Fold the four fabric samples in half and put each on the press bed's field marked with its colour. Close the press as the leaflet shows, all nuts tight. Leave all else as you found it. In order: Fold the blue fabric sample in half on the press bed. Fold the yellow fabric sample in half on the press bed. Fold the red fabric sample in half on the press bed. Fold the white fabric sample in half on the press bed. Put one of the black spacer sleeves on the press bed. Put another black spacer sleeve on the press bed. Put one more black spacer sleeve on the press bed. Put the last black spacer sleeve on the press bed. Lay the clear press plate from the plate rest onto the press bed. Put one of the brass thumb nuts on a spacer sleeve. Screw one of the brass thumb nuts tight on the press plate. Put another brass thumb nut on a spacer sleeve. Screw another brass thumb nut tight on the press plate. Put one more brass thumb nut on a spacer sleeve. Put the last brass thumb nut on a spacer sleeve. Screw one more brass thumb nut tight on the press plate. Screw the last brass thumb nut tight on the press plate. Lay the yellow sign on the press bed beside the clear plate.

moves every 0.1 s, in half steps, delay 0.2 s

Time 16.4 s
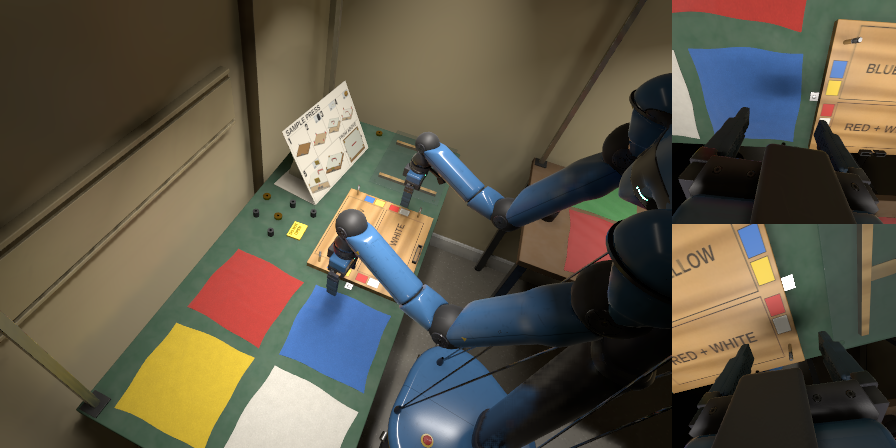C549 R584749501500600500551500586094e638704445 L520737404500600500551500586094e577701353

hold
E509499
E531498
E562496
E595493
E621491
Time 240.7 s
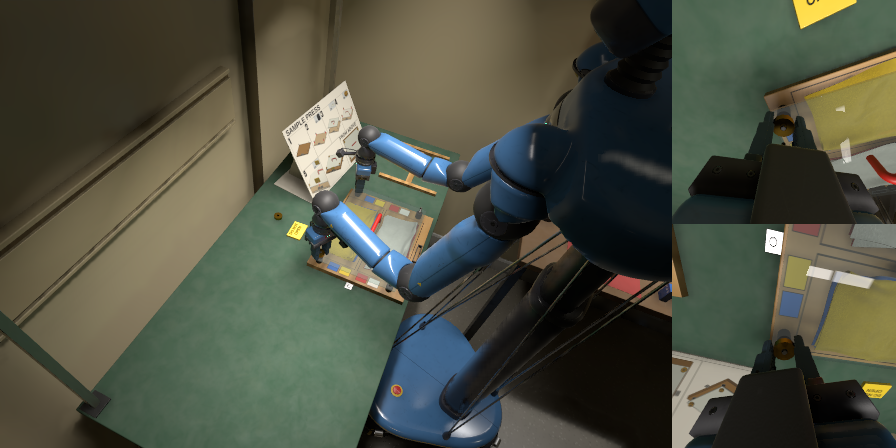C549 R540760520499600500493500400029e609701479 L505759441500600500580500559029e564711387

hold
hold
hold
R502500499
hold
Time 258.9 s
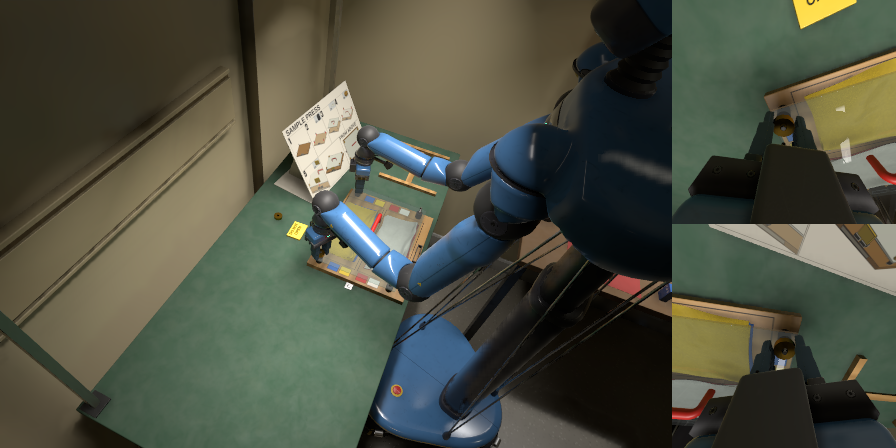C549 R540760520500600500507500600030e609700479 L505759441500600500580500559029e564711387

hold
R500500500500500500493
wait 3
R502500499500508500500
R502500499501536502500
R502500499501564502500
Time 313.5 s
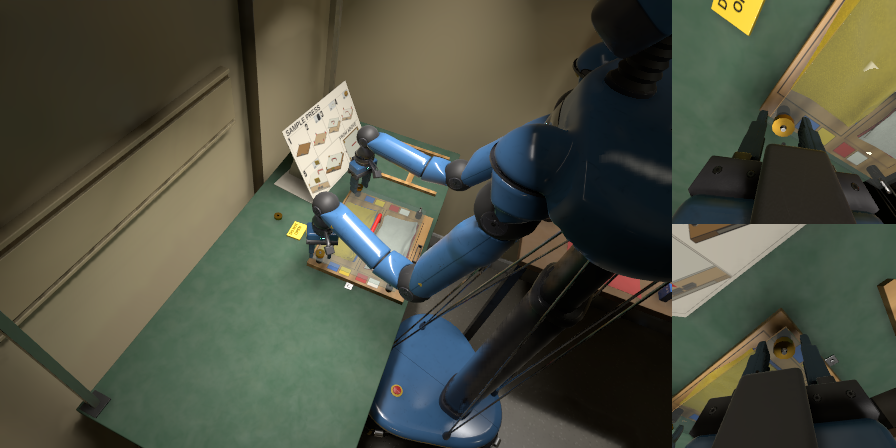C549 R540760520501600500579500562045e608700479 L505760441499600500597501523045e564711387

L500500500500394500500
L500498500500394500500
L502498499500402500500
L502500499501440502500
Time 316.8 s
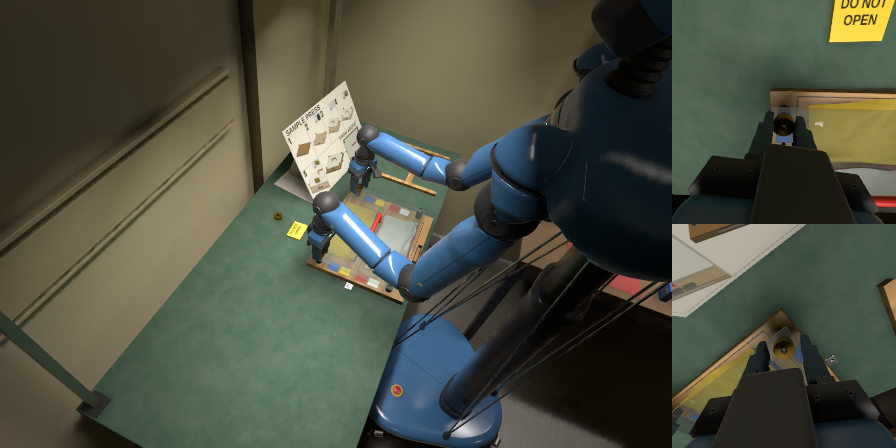C549 R540760520501600500579500562045e608700479 L505760441499600500566500575029e565711387

L500500500500576500500
L500500500500578500500
L500500500500578500500
L500500500500578500500
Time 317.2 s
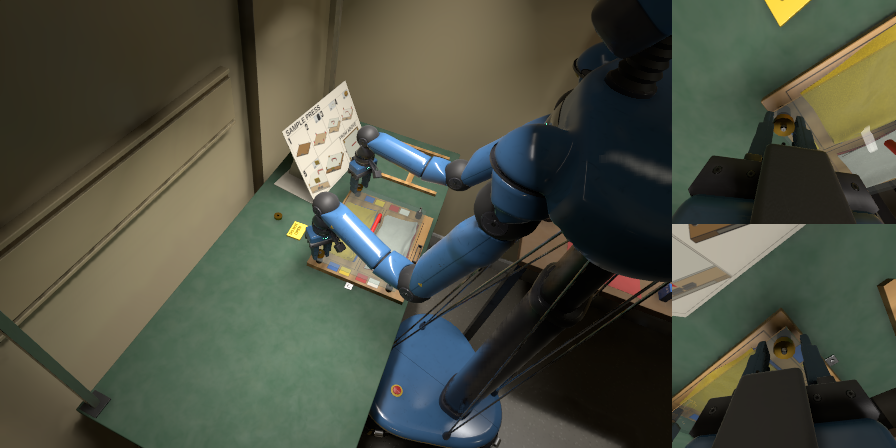C549 R540760520501600500579500562045e608700479 L505760441499600501598500517029e565711387

L500500500500578500500
L500500500500578500500
L500500500500578500500
L500500500500576500500
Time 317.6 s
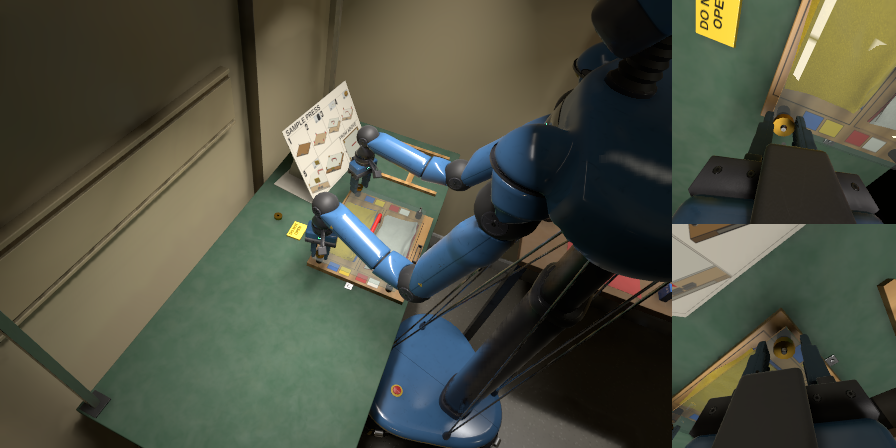C549 R540760520501600500579500562045e608700479 L505760441500600501594501466029e564711387

L500500500498576501500
L500500500498578501500
L500500500500578500500
L500500500500578500500
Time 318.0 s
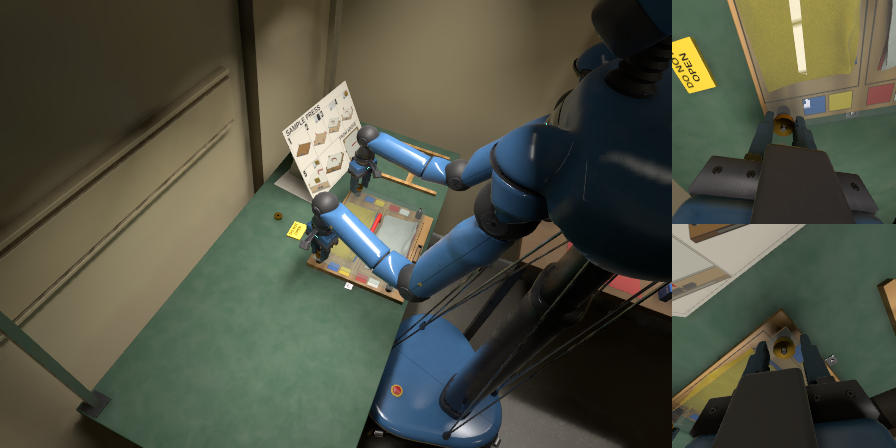C549 R540760520501600500579500562045e608700479 L505760441500600500558500419029e564711387

L500500500500578500500
L500500500500578500500
L500500500500578500500
L500500500500560500500
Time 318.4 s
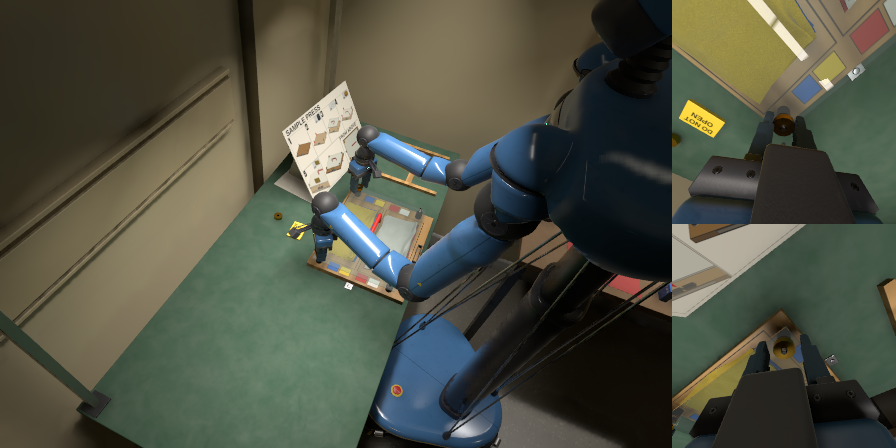C549 R540760520501600500579500562045e608700479 L505760441500600500495500400029e564711387

L500500500500528500500
hold
hold
L500500500500500500516
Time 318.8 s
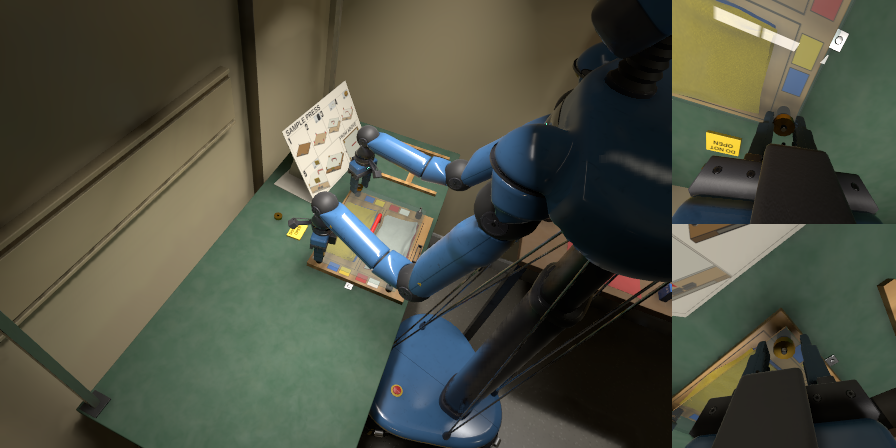C549 R540760520501600500579500562045e608700479 L505760441500600500475500403029e564711387

hold
hold
hold
hold
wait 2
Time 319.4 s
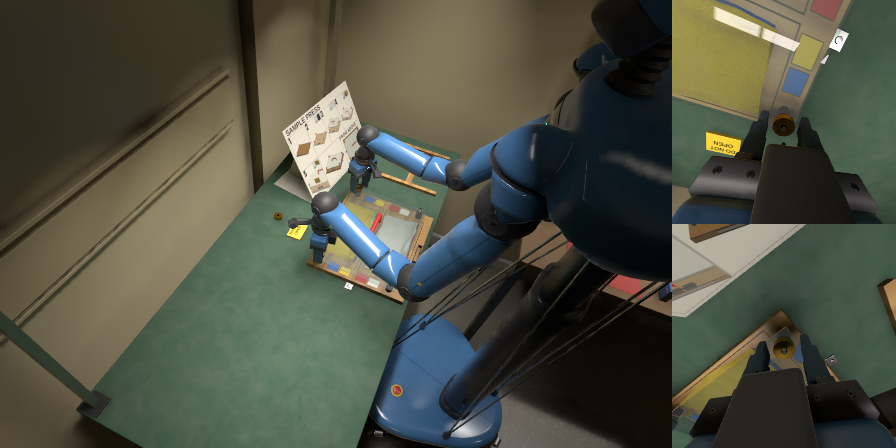C549 R540760520501600500579500562045e608700479 L505760441500600500475500403045e564711387

hold
L500498500500476500500
L500498500500432500500
L502500499500404500500
L502500499500396500500
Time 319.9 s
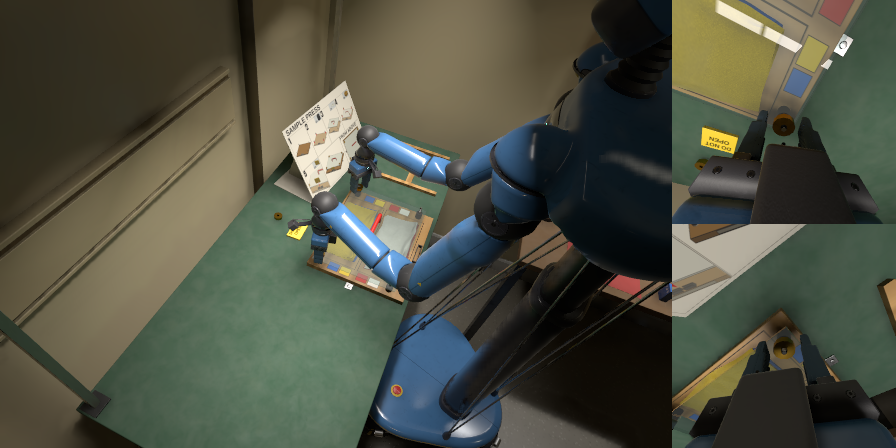C549 R540760520501600500579500562045e608700479 L505760441500600500509500400045e564711388

L500500500500394500500
L500500500500394500500
L501500502500394500500
L501500502500394500500
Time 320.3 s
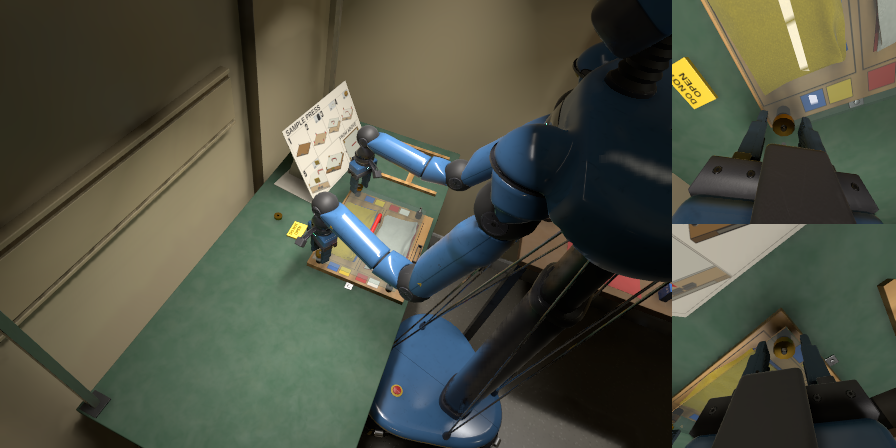C549 R540760520501600500579500562045e608700479 L505760441500600501579501438045e564711387

L500498500500394500500
L500498497500394500500
L502500499500394500500
L500500500500394500500
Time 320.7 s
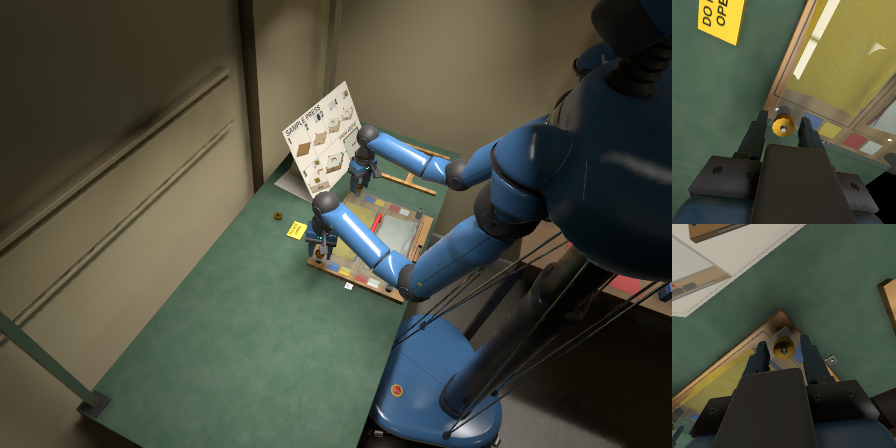C549 R540760520501600500579500562045e608700479 L505760441499600500600501504045e564711387

L500500500500394500500
L500500500500394500500
L502500499500394500500
L499498498500404500500
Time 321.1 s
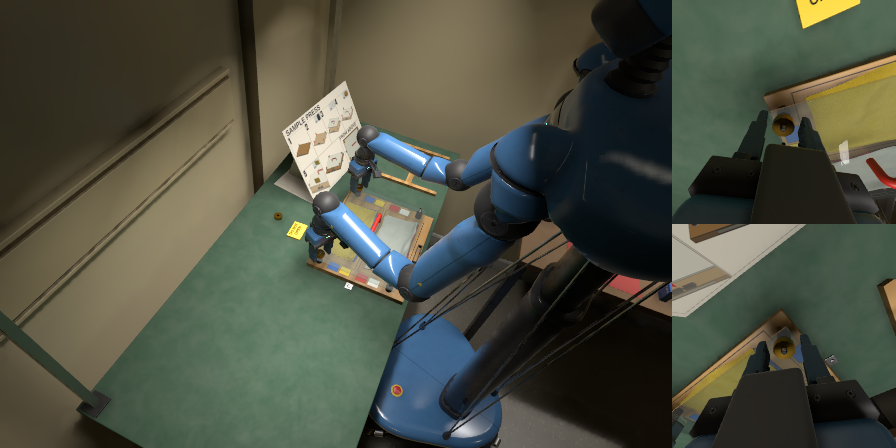C549 R540760520501600500579500562045e608700479 L505760441499600500565501576045e564711387

L499498498500444500500
L500500500500482500500
hold
hold
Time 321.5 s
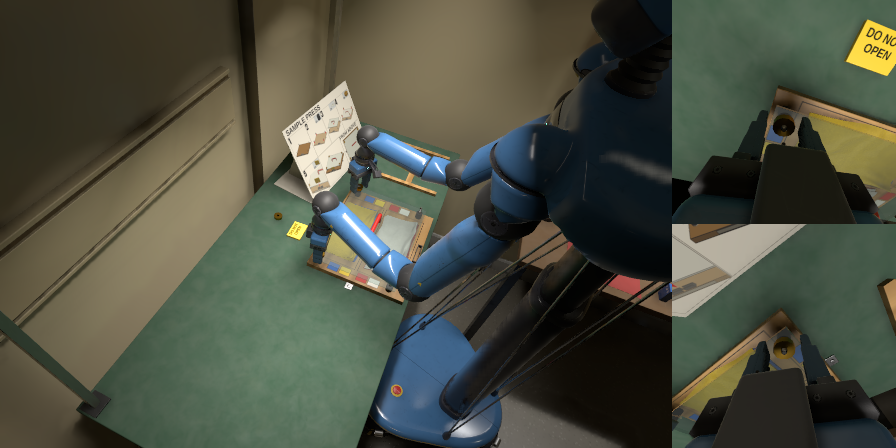C549 R540760520501600500579500562045e608700479 L505760441499600499525501597045e564711388

hold
L502498499501500502493
hold
hold
L500500500
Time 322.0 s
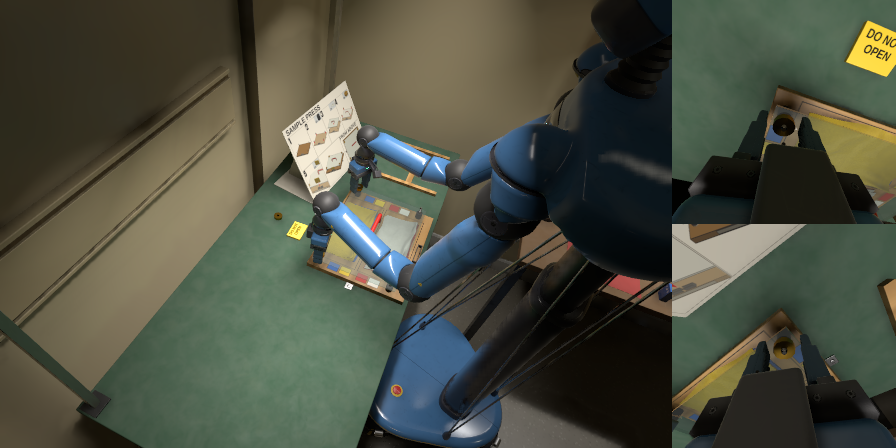C549 R540760520501600500579500562045e608700479 L505760441499600500525500597045e565711387

hold
L500500500500500500493
hold
L500500500500500500493
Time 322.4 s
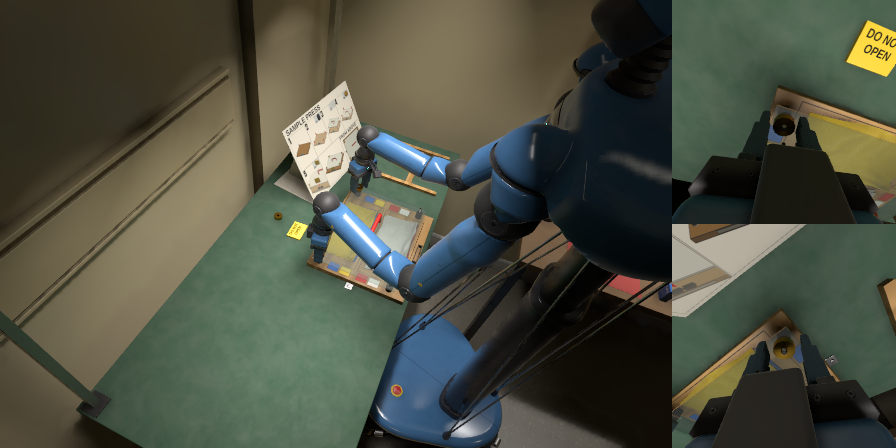C549 R540760520501600500579500562045e608700479 L505760441499600500525500597031e565711387

hold
hold
hold
L500500500500500500493
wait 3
L500500500500508500500
L500500500500536500500
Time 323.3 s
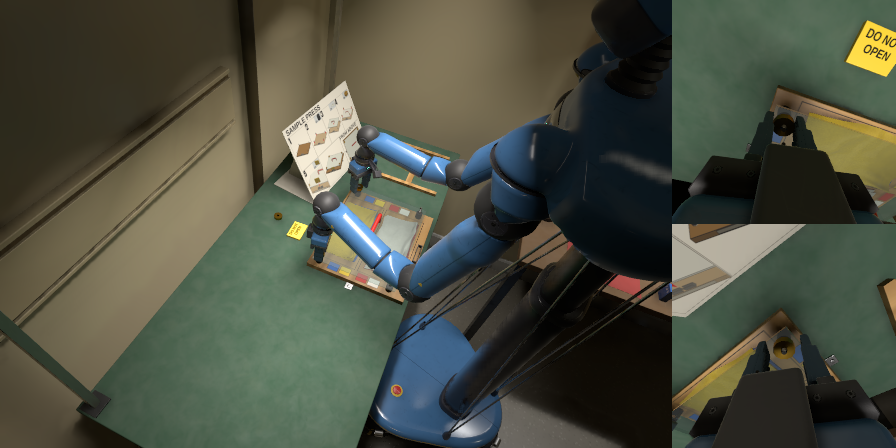C549 R540760520501600500579500562045e608700479 L505760441499600500525500597029e565711387

L500500500499564498500
L500500500499576498500
L499500498500578500500
L499500498500578500500
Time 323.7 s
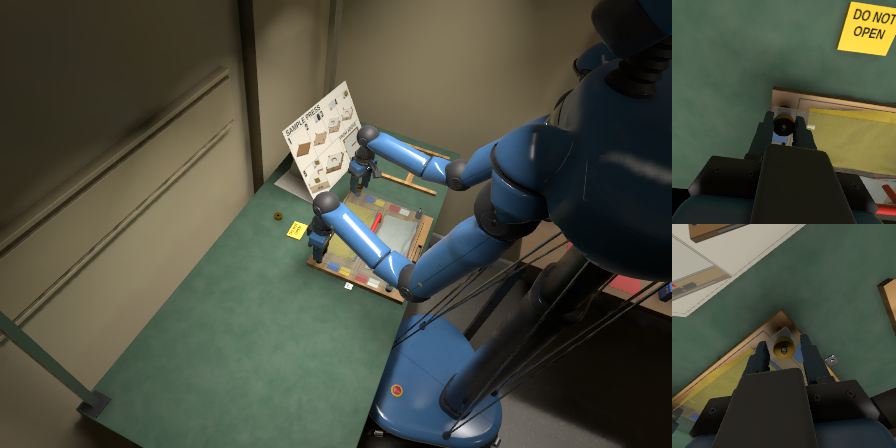C549 R540760520501600500579500562045e608700479 L505760441499600500562500579029e564711387

L500500500500576500500
L500498500500578500500
L502498499500578500500
L500498500500578500500
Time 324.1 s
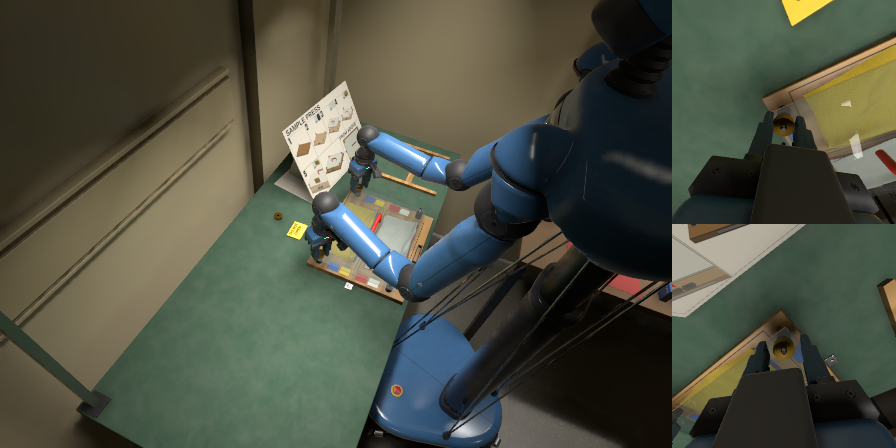C549 R540760520501600500579500562045e608700479 L505760441500600500595500530029e564711387

L500500500500578500500
L500500500501578502500
L500500500500574500493
L500500500498554501500
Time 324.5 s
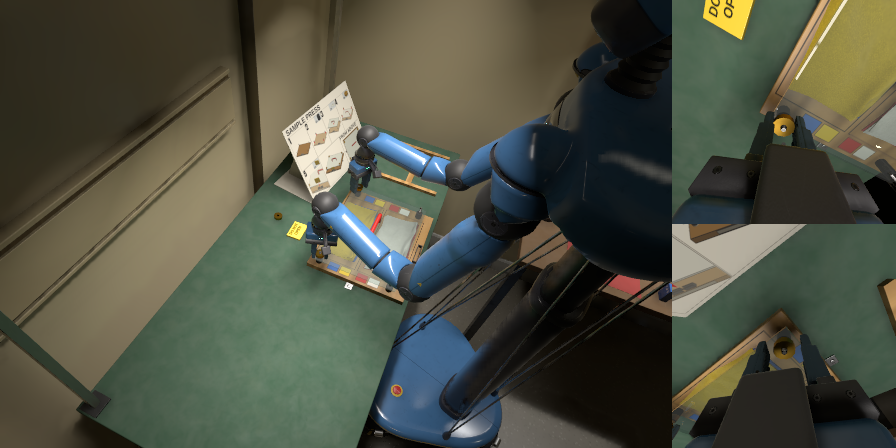C549 R540760520501600500579500562045e608700479 L505760441500600501598500479029e564711387

L500500500500536500500
L500498500500528500500
L500498500500526500500
L500500500501540502500
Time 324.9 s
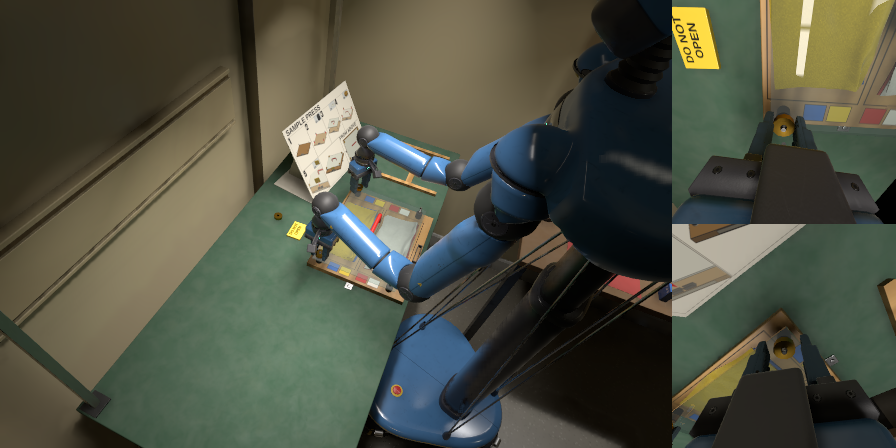C549 R540760520501600500579500562045e608700479 L505760441500600501583500444029e564711387

L500500500501560502500
L500500500500572500500
L500500500500578500500
L500500500501574502500
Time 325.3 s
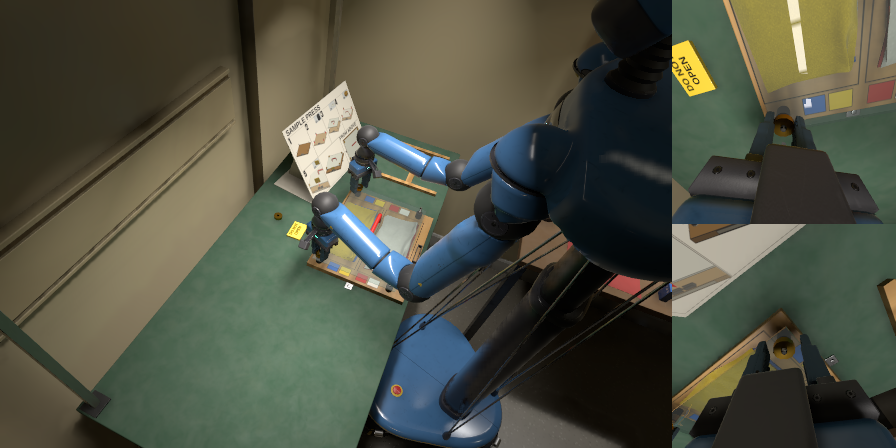C549 R540760520501600500579500562045e608700479 L505760441500600501558500418029e564711387

L500498500501556502500
L501498502500536500500
L500498500500526500500
L500500500500526500500
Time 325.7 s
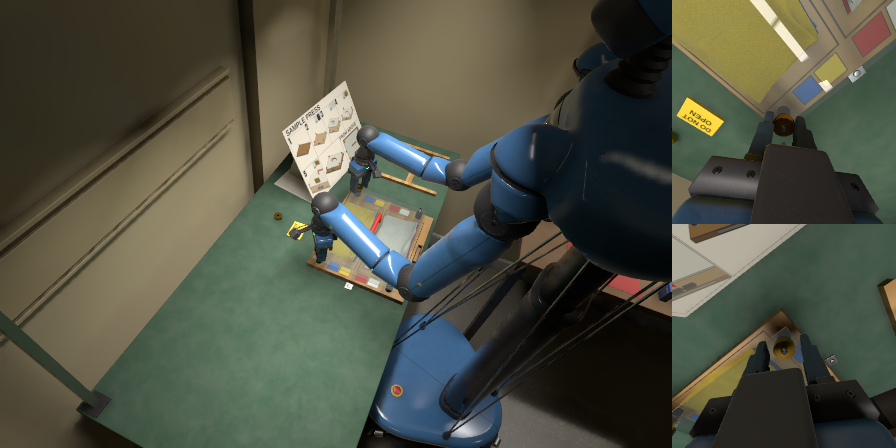C549 R540760520501600500579500562045e608700479 L505760441501600500511500401029e564711387

L500500500500540500500
L500500500500552500500
L500500500501538502500
hold
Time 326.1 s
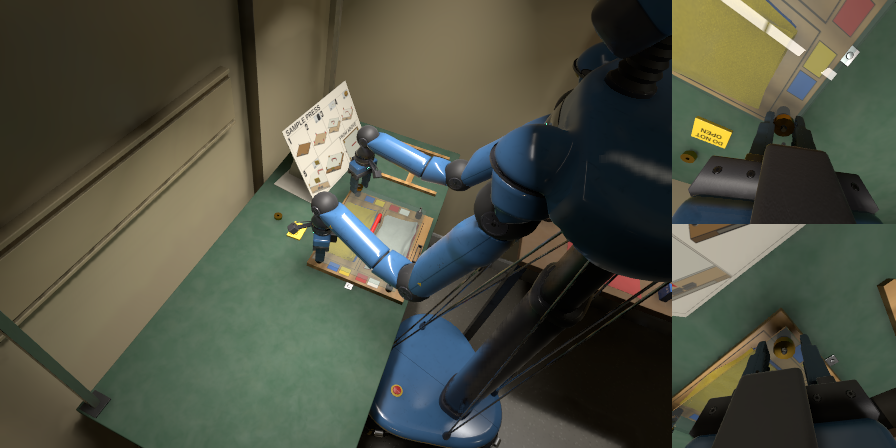C549 R540760520501600500579500562045e608700479 L505760441501600500481500402029e564711388

hold
L500500500500500500516
hold
hold
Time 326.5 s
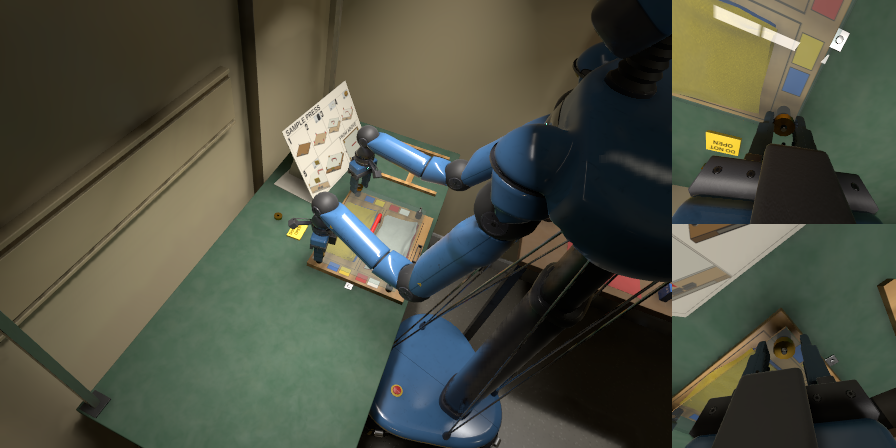C549 R540760520501600500579500562045e608700479 L505760441500600500476500403029e564711387

hold
hold
hold
L502498499500490500500
L502498499500450500500
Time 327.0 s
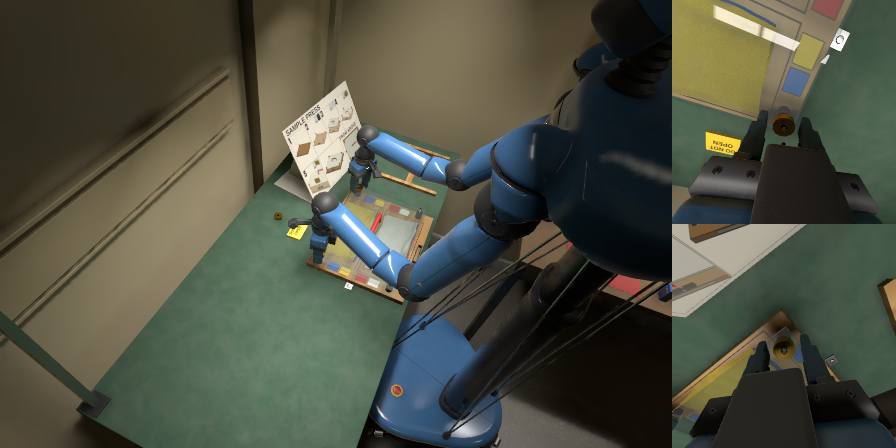C549 R540760520501600500579500562045e608700479 L505760441500600500476500403045e564711387

L500500500500412500500
L500500500500398500500
L501500502500394500500
L503500500500394500500
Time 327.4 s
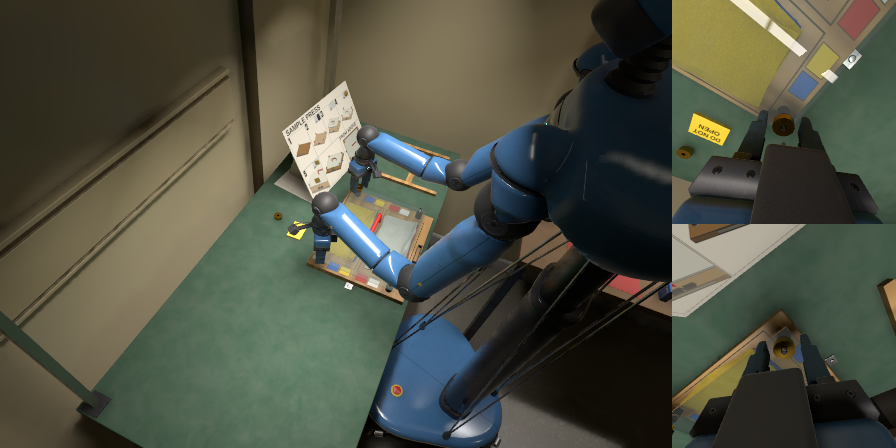C549 R540760520501600500579500562045e608700479 L505760441500600500531500405045e564711387

L502500499500394500500
L500498500500394500500
L500498500500394500500
L500500500500394500500
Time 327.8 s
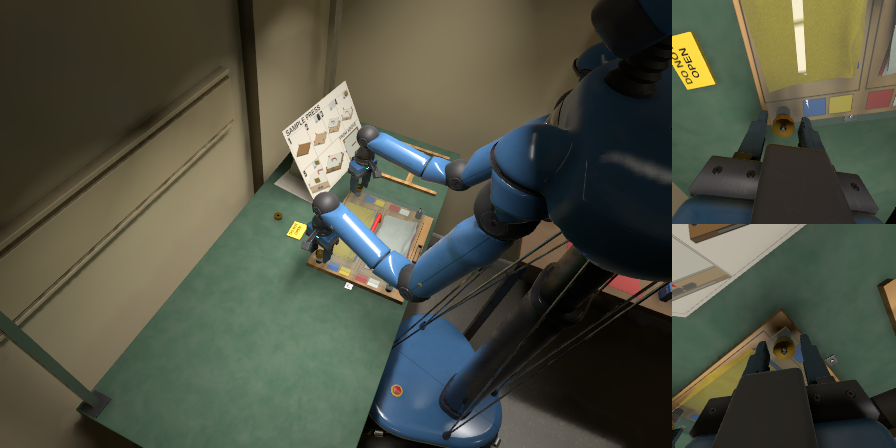C549 R540760520501600500579500562045e608700479 L505760441499600500586501449045e564711387

L500500500500394500500
L502500499500394500500
L502498499500394500500
L500498500500394500500
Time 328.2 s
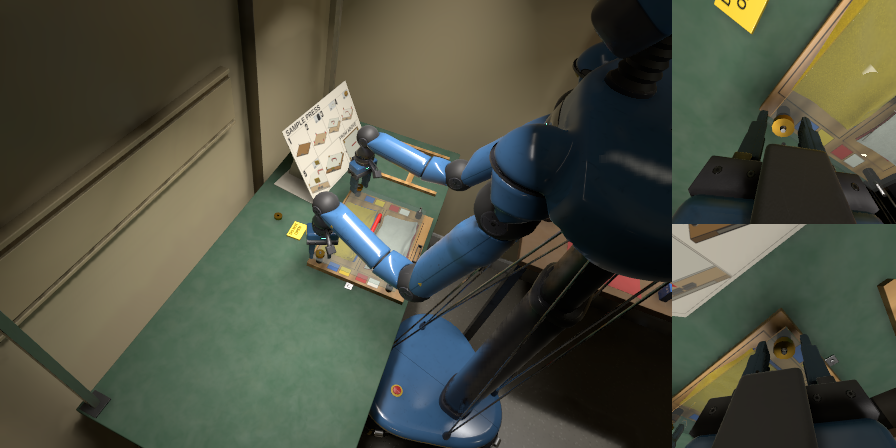C549 R540760520501600500579500562045e608700479 L505760441499600500593501537045e564711387

L500500500500394500500
L500500497500396500500
L499500498500426500500
L500500500500470500500
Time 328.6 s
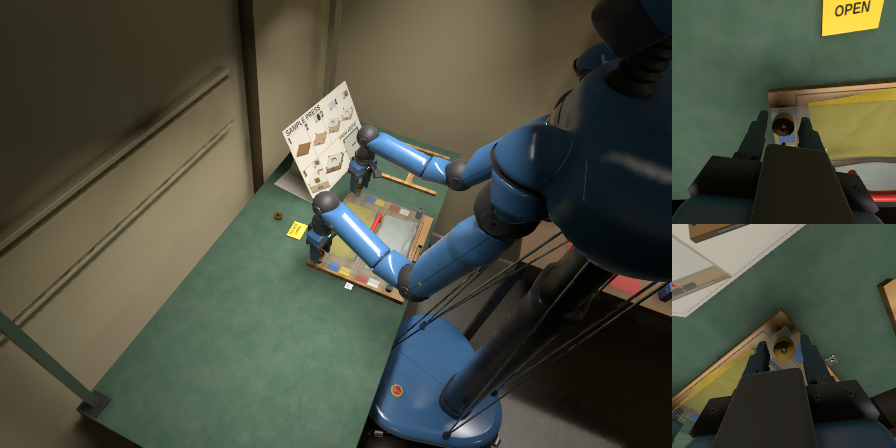C549 R540760520501600500579500562045e608700479 L505760441500600499537501593045e564711387

hold
hold
hold
L500498500501500502493
hold
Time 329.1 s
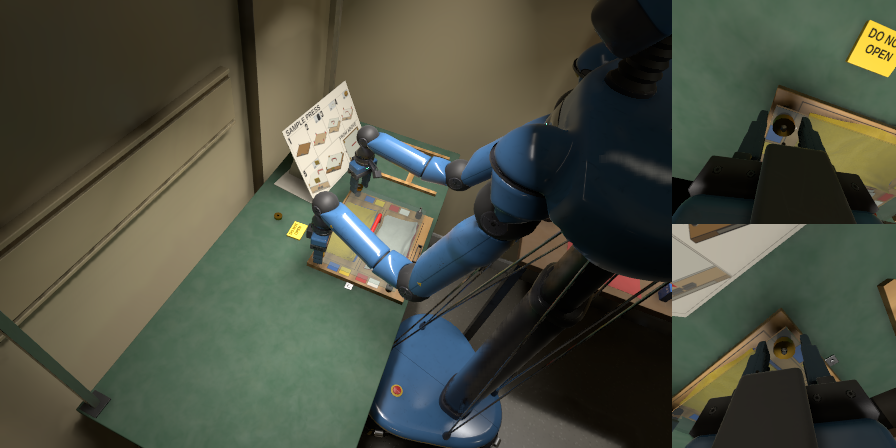C549 R540760520501600500579500562045e608700479 L505760441500600499525501597045e564711388

hold
hold
L500500500499500498493
hold
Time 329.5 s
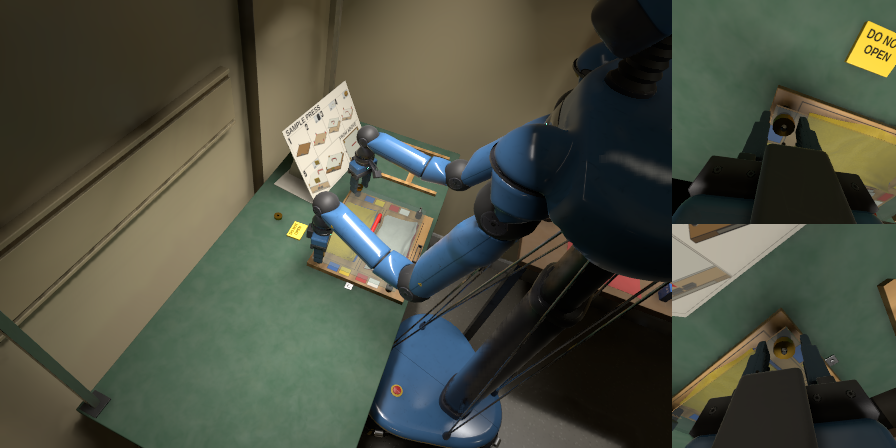C549 R540760520501600500579500562045e608700479 L505760441499600500525500597038e564711387

L500500500500500500493
hold
hold
hold
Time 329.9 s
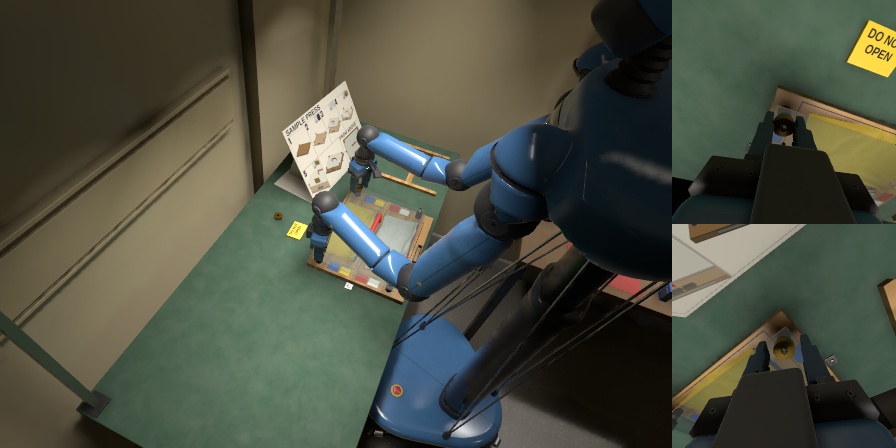C549 R540760520501600500579500562045e608700479 L505760441500600499524501597029e564711388

L502500499500500500493
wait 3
L500500500500510500500
L500500500500540500500
L500500500500568500500
L500500500500576500500
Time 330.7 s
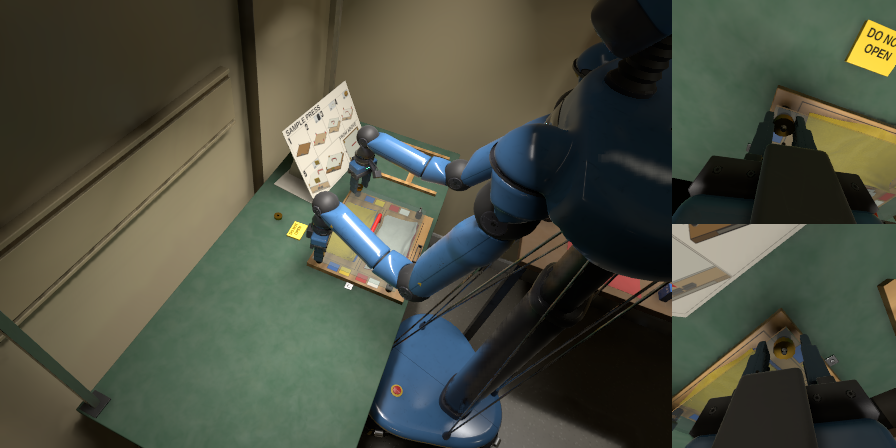C549 R540760520501600500579500562045e608700479 L505760441500600499531501595030e564711388

L502500499500578500500
L502498499500578500500
L500498500498578501500
L500500500500496500500
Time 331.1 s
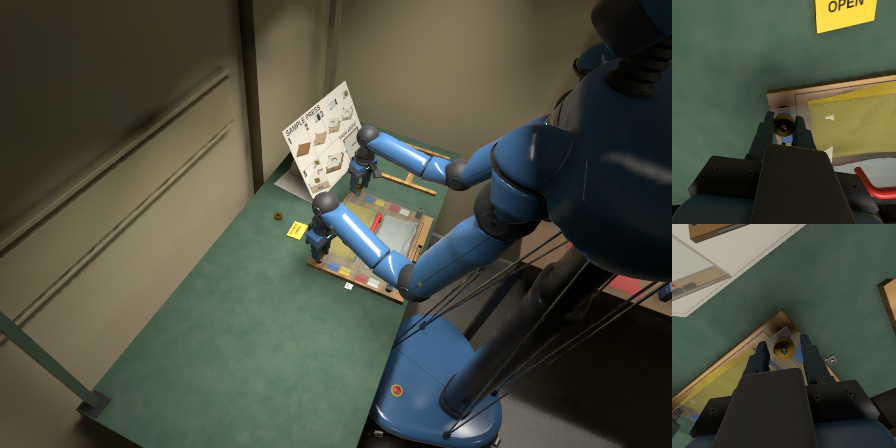C549 R540760520501600500579500562045e608700479 L505760441500600500578500562029e565711387

hold
L502500499
hold
hold
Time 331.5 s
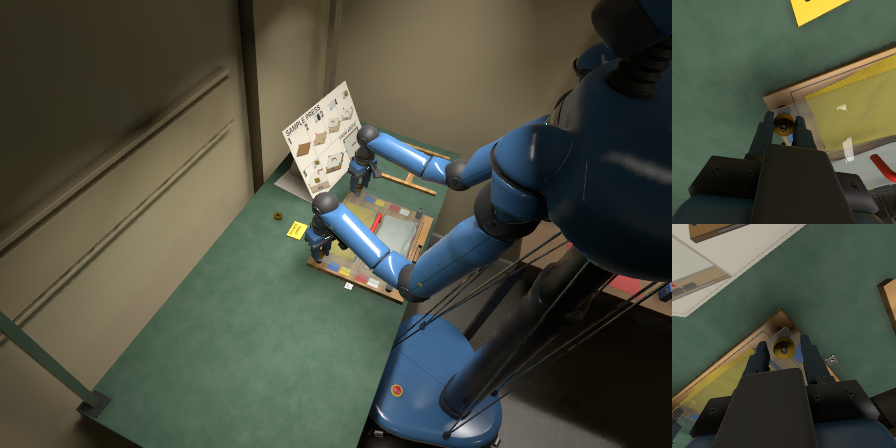C549 R540760520501600500579500562045e608700479 L505760441500600500582500558029e564711387

L500500500500500500517
hold
hold
hold
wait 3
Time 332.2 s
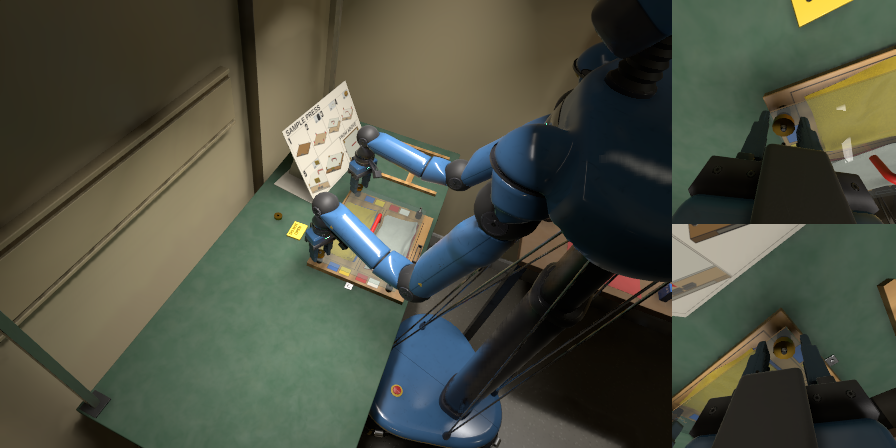C549 R540760520501600500579500562045e608700479 L505761441500600500582500558045e564711387

L502498499500486500500
L500498500500444500500
L499500498500408500500
L499500498500394500500
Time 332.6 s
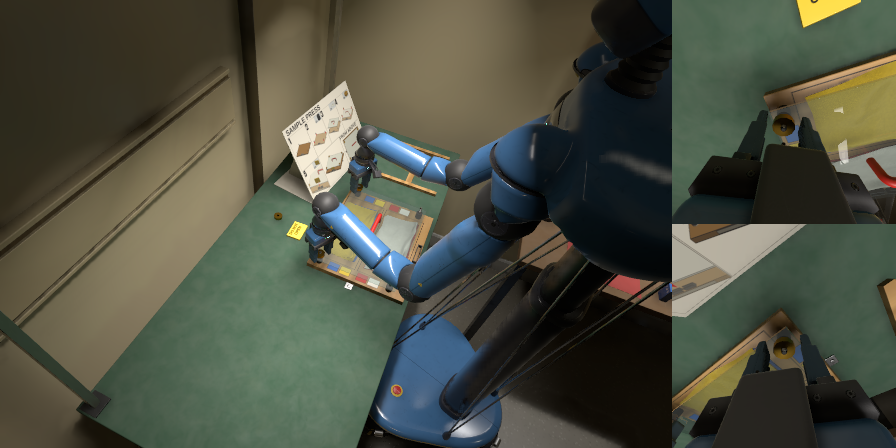C549 R540760520501600500579500562045e608700479 L505760441500600500569500572045e564711387

L499500498500392500500
L500498500500404500500
L500498500500446500500
hold
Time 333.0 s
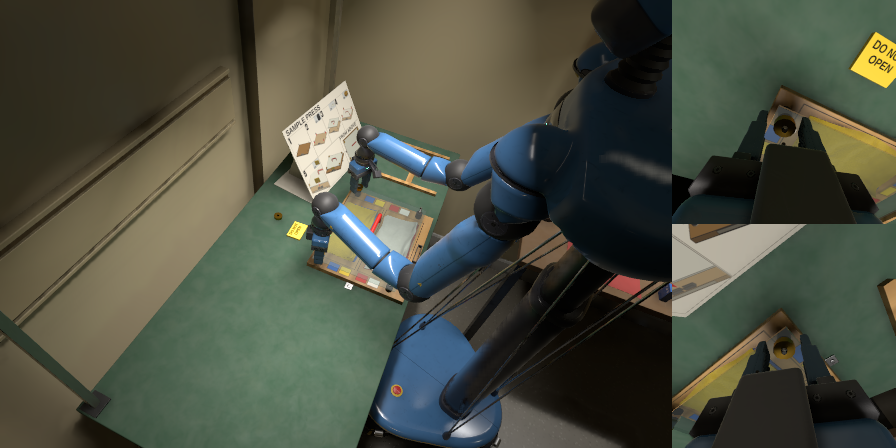C549 R540760520501600500579500562045e608700479 L505760441500600500493500600045e564711387

hold
L500500500
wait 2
L500500500500500500493
hold
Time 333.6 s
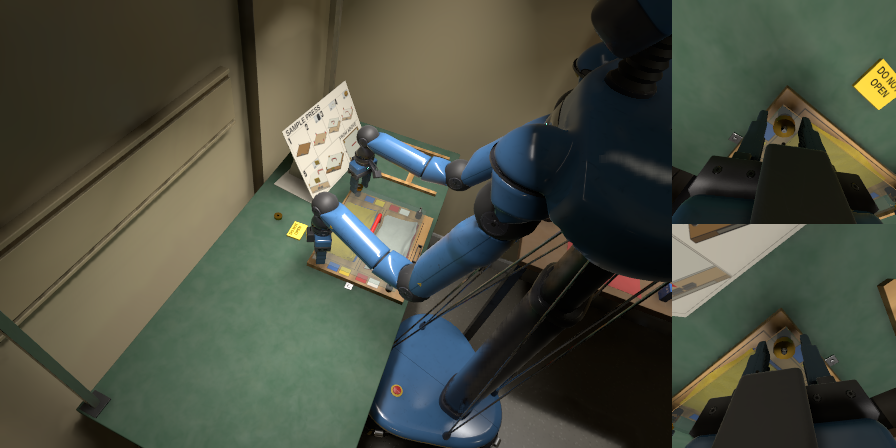C549 R540760520501600500579500562045e608700479 L505760441500600500491500600045e564711387

hold
hold
L500498500500500500493
hold
L500500500500500500493
